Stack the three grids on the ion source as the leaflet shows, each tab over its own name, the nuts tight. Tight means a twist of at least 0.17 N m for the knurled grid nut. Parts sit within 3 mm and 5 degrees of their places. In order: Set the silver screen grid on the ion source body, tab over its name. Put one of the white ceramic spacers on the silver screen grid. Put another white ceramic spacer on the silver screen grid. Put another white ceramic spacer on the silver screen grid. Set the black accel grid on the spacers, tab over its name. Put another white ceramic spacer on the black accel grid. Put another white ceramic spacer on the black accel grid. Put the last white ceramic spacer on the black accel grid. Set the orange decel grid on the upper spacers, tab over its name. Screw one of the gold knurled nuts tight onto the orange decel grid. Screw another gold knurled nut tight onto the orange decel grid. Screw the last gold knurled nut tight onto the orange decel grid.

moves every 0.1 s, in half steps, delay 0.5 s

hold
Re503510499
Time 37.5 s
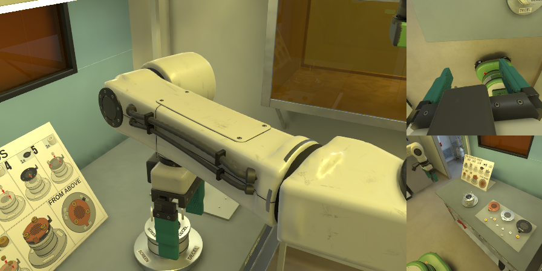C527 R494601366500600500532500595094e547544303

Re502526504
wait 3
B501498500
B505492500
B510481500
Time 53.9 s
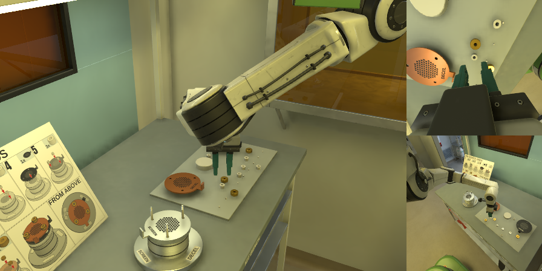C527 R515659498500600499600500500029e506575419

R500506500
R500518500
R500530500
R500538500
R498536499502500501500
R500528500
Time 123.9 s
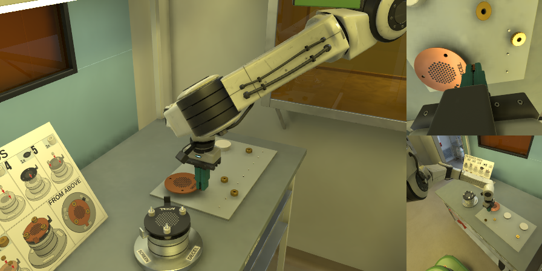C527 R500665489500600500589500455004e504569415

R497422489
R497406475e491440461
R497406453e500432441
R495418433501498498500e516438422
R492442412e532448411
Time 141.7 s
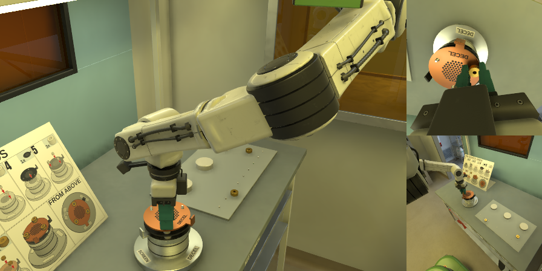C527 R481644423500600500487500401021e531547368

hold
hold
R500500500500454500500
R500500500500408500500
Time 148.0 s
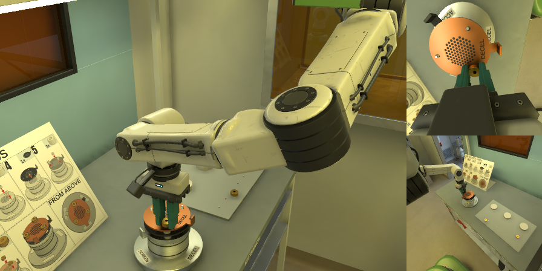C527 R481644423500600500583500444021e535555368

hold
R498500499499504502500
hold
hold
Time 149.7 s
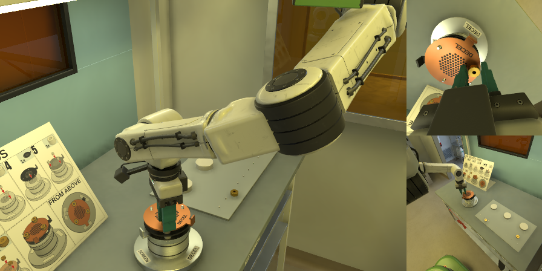C527 R480644422500600500554500416028e534553368

R500500500500394500500e515528502
R500500500500396500500
R500500500500396500500
R502500501500396500500e517534506
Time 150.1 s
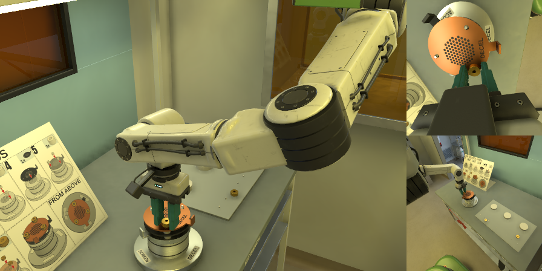C527 R480644422500600500598501478028e537559368

R500498500500396500500
R500498500500396500500e516534508
R500500500500394500500
R500500500500394500500
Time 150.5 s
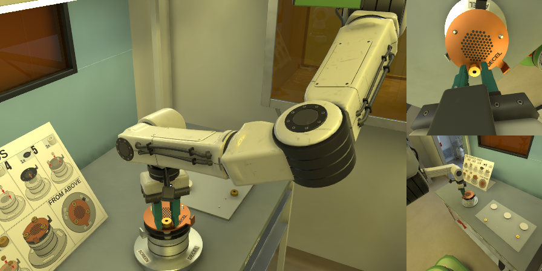C527 R480644423499600500585500553028e541566369

R500500500502396501500e519536514
R500500500502396501500
R500500500500396500500
R502500501500396500500e517540522
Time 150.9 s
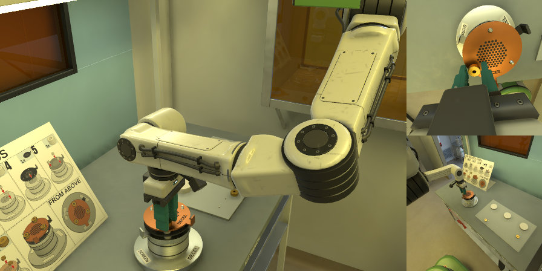C527 R481644423499600500522500597028e544574371

R500500500500396500500
R500500500500394500500
R500500500500402500490e517540530
R500498500500438500500
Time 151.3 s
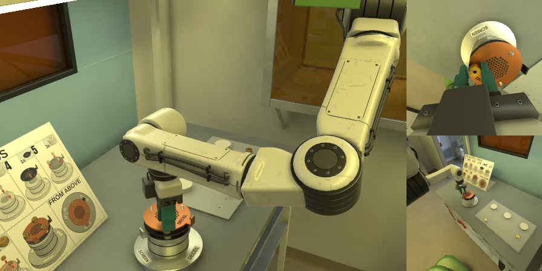C527 R480644422499600500447500585028e549583375

hold
R500500500500496500500
hold
hold
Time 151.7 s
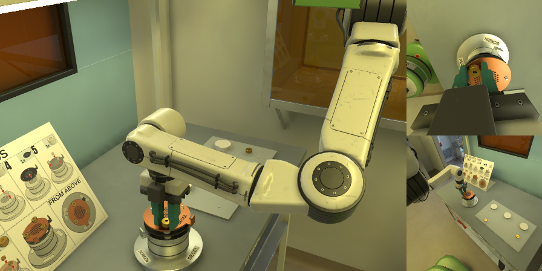C527 R480644423500600500403500523028e552592381

hold
hold
R502500501500546500500
R502500501500590500500e486462470
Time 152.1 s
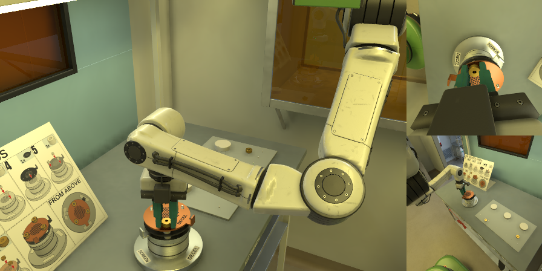C527 R480644422500600500400500504021e553593382

R502500501500606500500
R502500501500608500500
R502500501497608501500e479454473
R502500501497608501500
R502500501498608499500
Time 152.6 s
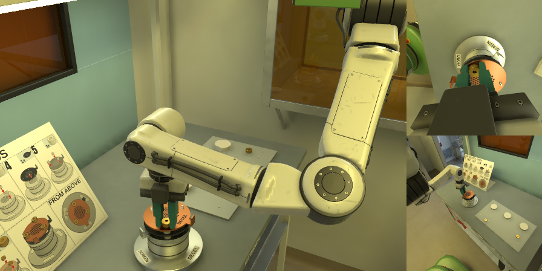C527 R480644422500600500407500536021e551589379

R503500499498608499500e480456483
R503500499498608499500
R503500499498606499500
R503500499498606499500e479460489
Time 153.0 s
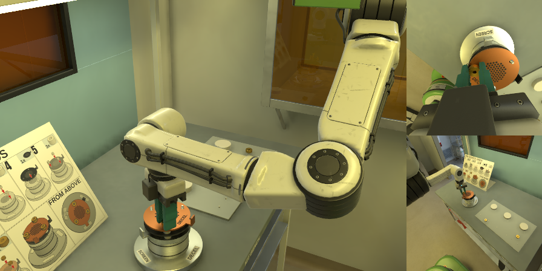C527 R480644423499600500461500592021e547580373

R503500499498608499500
R503500499498608499500
R503500499498608499500e480462494
R501500498497608501500
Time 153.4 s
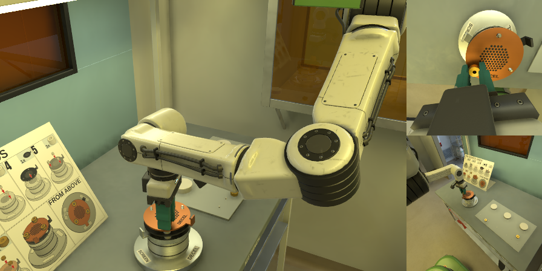C527 R480644423499600500539500592021e543571370

R501500498497606501500
R501500498498606499500
R501500498498608499500e481466500
R501502498499608502500
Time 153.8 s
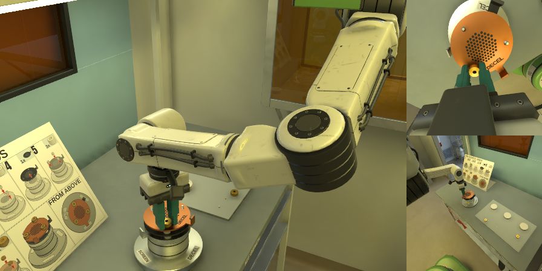C527 R480644423499600501593500536021e539563368

R501502498499608502500
R501502498497608501500
R501500498498608499500e483474504
R500500500498608499500
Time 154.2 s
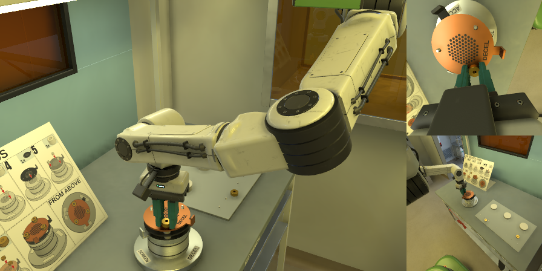C527 R480644423500600500591500458021e536556368

R500500500498600499510
R500500500500564500507e492484502
hold
R500500500499504502500
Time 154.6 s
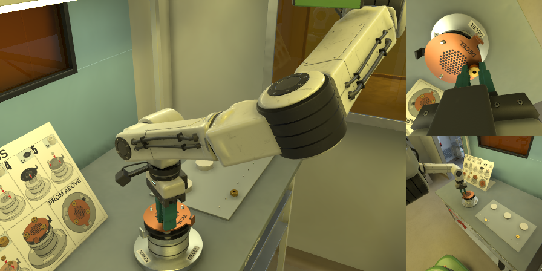C527 R481644423500600500532500405021e533551368

hold
hold
hold
hold
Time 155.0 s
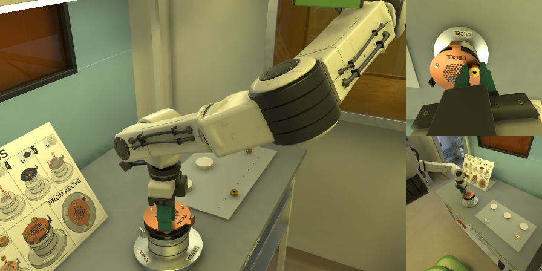C527 R481644423500600500484500401028e531548369

R500500500500454500500
R500500500501408498500
R500500500502390501500e515522495
R501500498500388500500
R500498500500388500500
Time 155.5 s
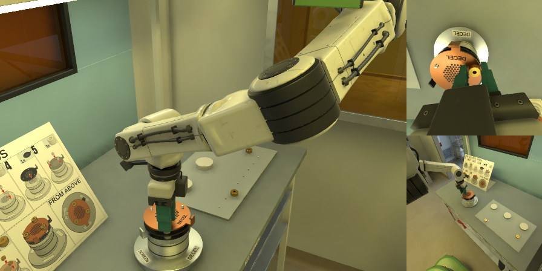C527 R480644423499600500484500401028e531548369

R500500500500388500500e515526498
R500500500502388501500
R500500500500388500500
R500498500500388500500e513526501
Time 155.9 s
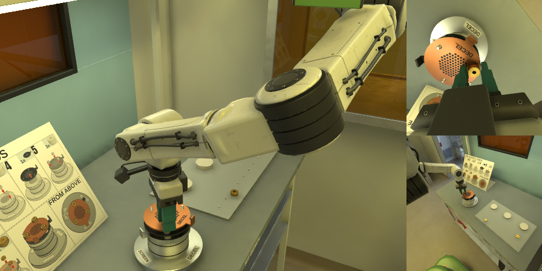C527 R481644422499600500556500417028e533552368

R500500500500388500500
R500500500500390500500
R502500501500390500500
R502498501500388500500e517534506
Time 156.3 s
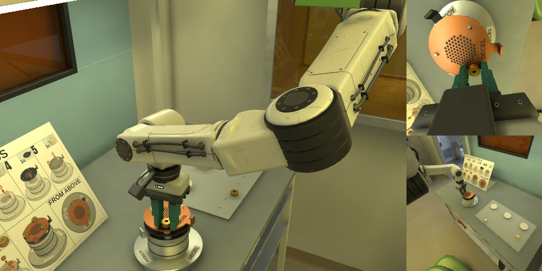C527 R480644422499600500599501486028e537559368

R500500500500388500500
R498500499500388500500
R500500500502388501500e520540513
R502500501502390501500
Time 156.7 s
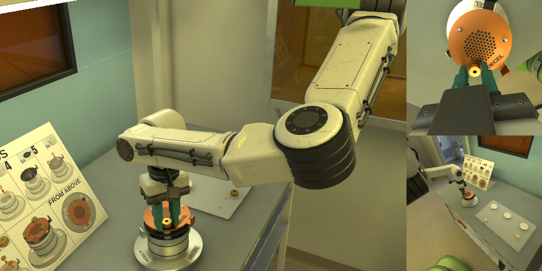C527 R480644422499600500577501564028e541566369

R502500501500390500500
R500500500500388500500e518542521
R500500500500388500500
R500498500500388500500
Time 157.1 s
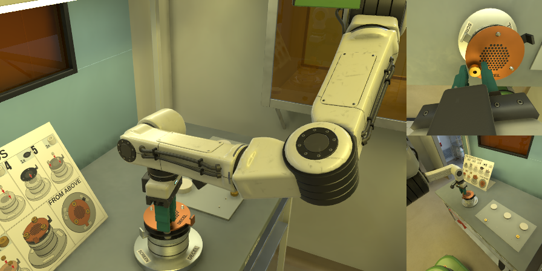C527 R480644422499600500504500600028e545575371

R500500500500390500500e518544528
R500500500500390500500
R500500500500388500500e518542532
R500498500502388501500
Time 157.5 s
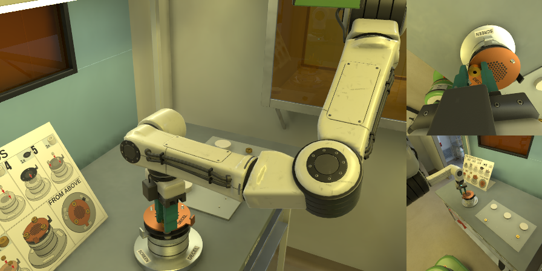C527 R480644422500600500429500570028e549584376

R500498500499396502490
R502500501500428500500e509528527
R502500501500462500500
hold
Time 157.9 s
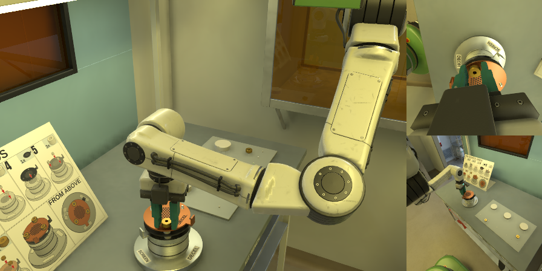C527 R480644422500600500400500495028e553594383

R500500500500496500500
hold
hold
hold
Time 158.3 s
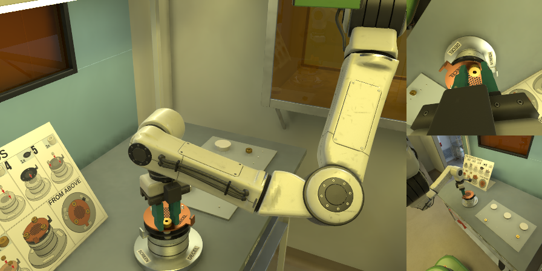C527 R481644422500600500418500443022e555600389

hold
R500500500499546502500
R499500502499592502500e486462463
R500500500498610499500
R500500500498612499500
R500500500498612499500e480452464
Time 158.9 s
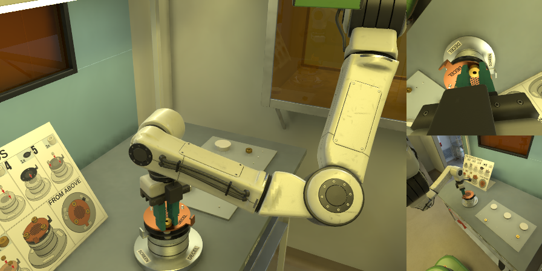C527 R481644422500600500419500441021e555600389

R502500501498610499500
R502500501498610499500
R502500501498610499500e479452473
R502500501498612499500
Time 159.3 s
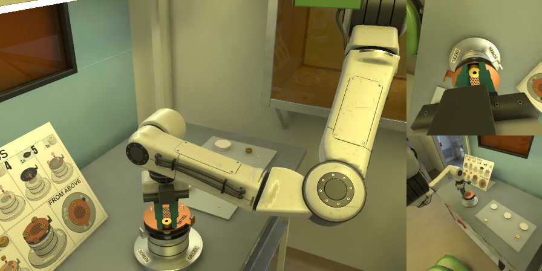C527 R480644422499600500400499502021e552592381

R503500499498612499500
R503500499498610499500e478456482
R503500499498610499500
R503500499498610499500
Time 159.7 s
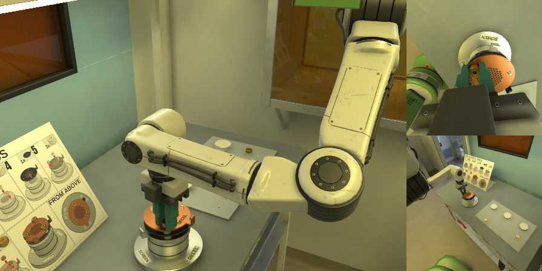C527 R480644422499600500434500575021e548582374

R503500499498610499500e479458489
R504500498497612501500
R504500498497612501500
R502500497496610500500
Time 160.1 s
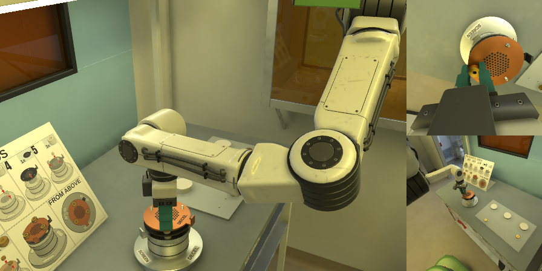C527 R480644423499600500510500599021e544572370

R502500497496610500500e478462498
R502500497497612501500
R502500497498612499500
R501500498498610499500e480468502
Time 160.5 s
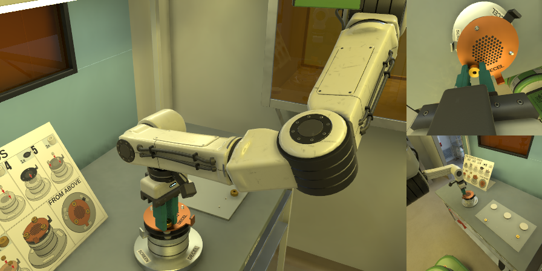C527 R480644423499600501580501559021e540564368

R499500497497610501500
R499500497497610501500
R499500497497612501500
R499500497499612502500e483472504
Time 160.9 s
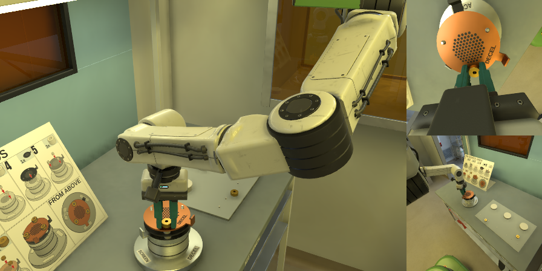C527 R480644423499600501598501481021e536557368

R499500497499604502507
R498500499497566501500
R498500499498524499500
hold
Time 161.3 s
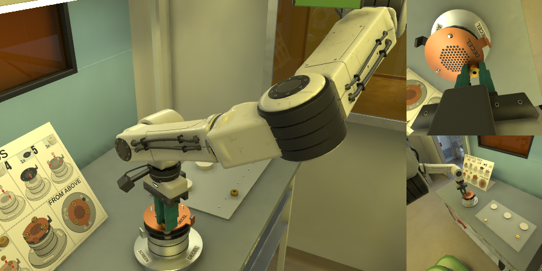C527 R481644423500600500553500415021e533551368

hold
hold
hold
hold
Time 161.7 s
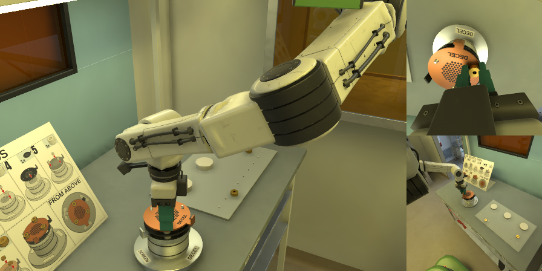C527 R481644423500600500495500400021e531548369

R502500501500458500500
R502500501500414500500
R500498500500396500500e511518497
R501498498499394502500
R500500500499396502500
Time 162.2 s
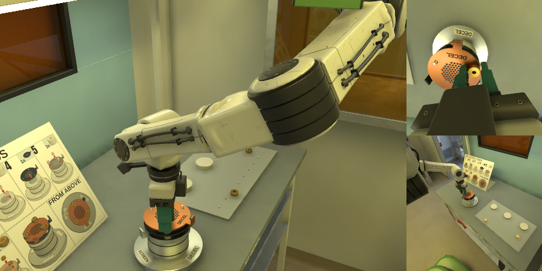C527 R480645422500600500495500400028e531548369

R502500501500396500500
R500498500500394500500e512524500
R500498500500394500500
R500500500500396500500
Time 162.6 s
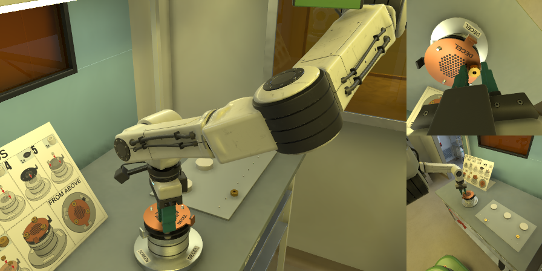C527 R480644422500600500552500415028e533552368

R500500500500396500500e515528502
R500500500500396500500
R502500501500396500500
R500500500500396500500e516532505
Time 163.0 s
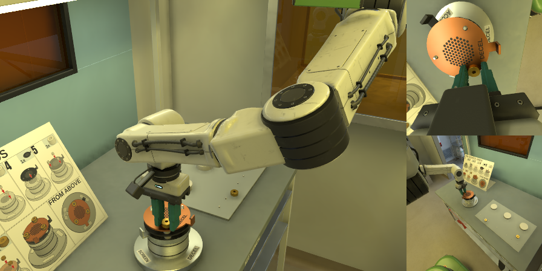C527 R481644422500600499597500477028e536558368

R500498500500394500500
R500500500500394500500
R502500501500396500500e518534509
R502498501500396500500
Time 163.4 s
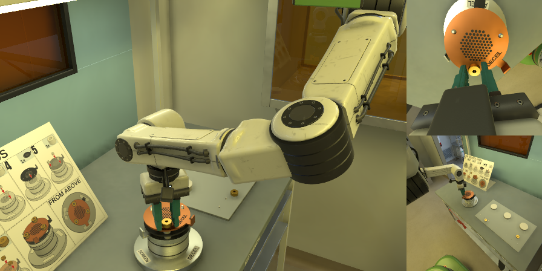C527 R481644422500600500585500552028e540565369

R500498500500396500500
R500500500500396500500
R500500500500396500500e515538517
R500500500500394500500
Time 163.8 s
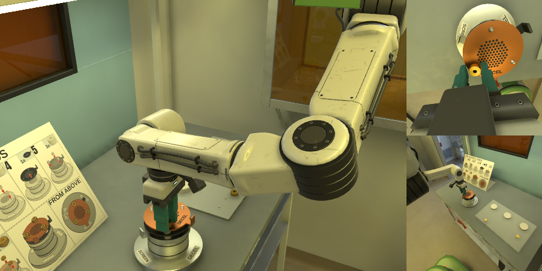C527 R481644422500600500523500597028e544572371

R500500500500394500500
R500500500500396500500e517540525
R500498500500404500490
R500498500500438500500
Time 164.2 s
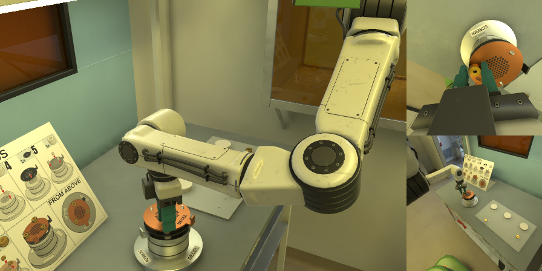C527 R481644422500600501448500585028e548581374

R502500501500476500500
R500500500
R502500501
hold
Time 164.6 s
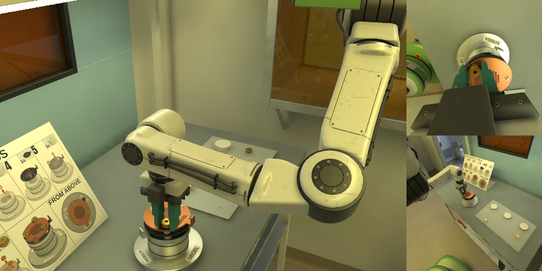C527 R481644422500600501403500524028e552590379

hold
hold
hold
R502500501498546499500
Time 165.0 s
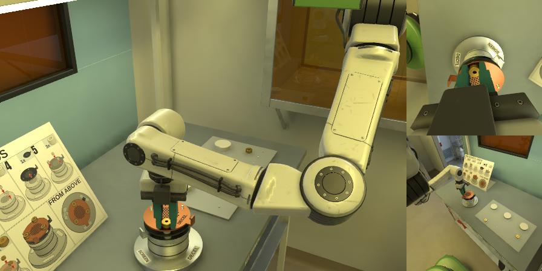C527 R480644422500600501400500505021e552591380

R502500501498594499500e482458472
R502500501500612500500
R502500501500612500500e478450472
R504500500498614499500
R504500500498614499500
R504500500498614499500
R504500500498614499500e476454485
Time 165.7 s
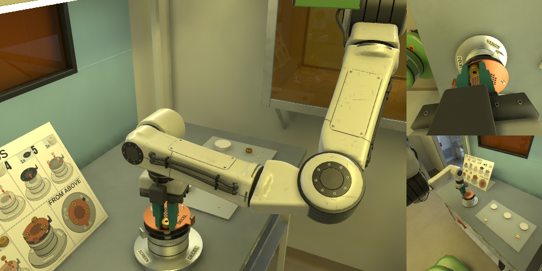C527 R480644422500600500412500547021e549585376

R506500499498612499500
R504500498498612499500
R504500498497614498500e475458491
R504500498497614498500
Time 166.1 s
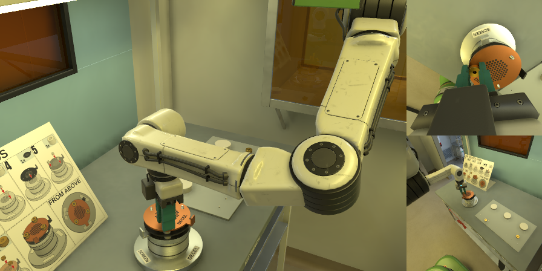C527 R480644423499600500475500597021e545576372

R504500498498612499500
R504500498498612499500e482462495
R502500497498614499500
R502500497498614499500
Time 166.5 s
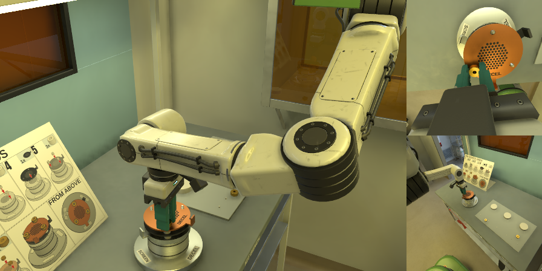C527 R480644423499600501555500583021e541567369

R502500497497614501500e481466500
R502500497497606501507
R502500497498568499500
R500500496498528499500
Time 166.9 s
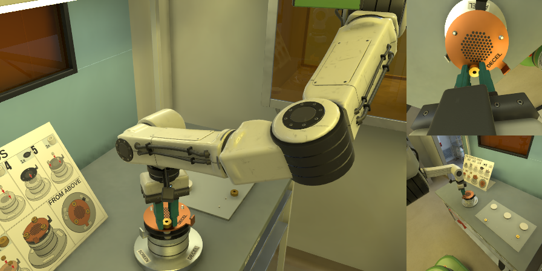C527 R480644423500600500599500515021e537559368

hold
hold
R500500500
hold
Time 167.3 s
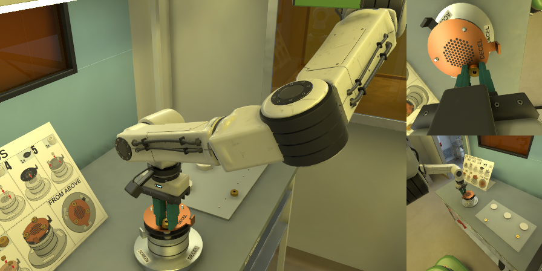C527 R481644423499600500581500442021e534554368

hold
hold
R500498500502456501500
R500498500502414501500e513520499
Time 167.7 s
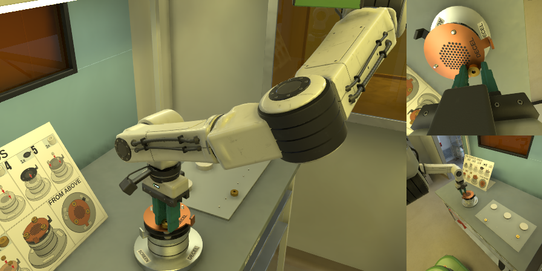C527 R481644422500600499578500437028e534554368

R500500500500398500500
R500500500500396500500
R500500500500394500500e513526501
R500498500500396500500
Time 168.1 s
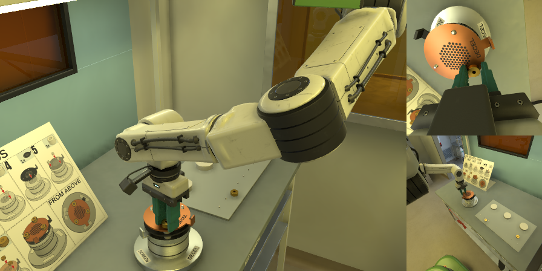C527 R481644422500600500585500447028e535555368

R500498500499396502500
R500500500500402500488
R500500500500438500500
R501500498500476500500
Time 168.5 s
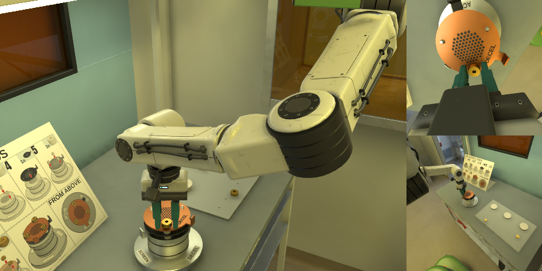C527 R481644422500600500598500522028e538560368

R500500500500496500500
hold
hold
R500500500500500500495
